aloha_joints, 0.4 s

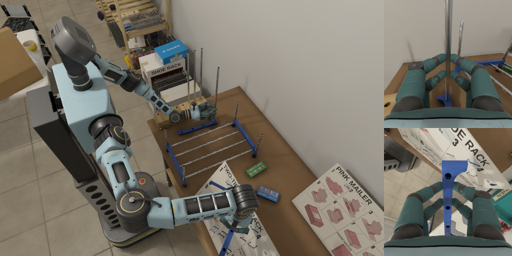R joints 38 103 -44 84 -80 86 -142, 350 -613 329, 0 0 -100, 60 -80 0, 12, tips 18 -14 131, 19 14 131, -19 13 131, -19 -15 130. L joints 43 8 -93 48 107 51 51, 630 9 129, 96 -27 2, -27 -96 0, 4, tips 18 10 131, 19 -10 131, -19 -10 130, -19 10 130. Torso joints 812. Base. Camera 96 -802 1273, 26 53 -81, 89 -45 -1
[0.744, 0.134, -1.630, 0.836, 1.875, 0.896, 0.895, 0.03, 0.018, 0.010, 0.131, 0.019, -0.010, 0.131, -0.019, -0.010, 0.130, -0.019, 0.010, 0.130, 0.667, 1.791, -0.760, 1.466, -1.390, 1.508, -2.472, 0.10, 0.018, -0.014, 0.131, 0.019, 0.014, 0.131, -0.019, 0.013, 0.131, -0.019, -0.015, 0.130, 0.812, 0.000, 0.000, 0.000]

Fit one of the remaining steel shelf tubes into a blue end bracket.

[0.739, 0.112, -1.635, 0.793, 1.860, 0.895, 0.923, 0.00, 0.018, 0.000, 0.126, 0.019, 0.005, 0.123, -0.019, 0.003, 0.124, -0.019, -0.003, 0.124, 0.666, 1.789, -0.758, 1.465, -1.392, 1.510, -2.472, 0.00, 0.018, 0.004, 0.124, 0.019, -0.017, 0.113, -0.019, -0.017, 0.113, -0.019, 0.013, 0.113, 0.812, 0.000, 0.000, 0.000]
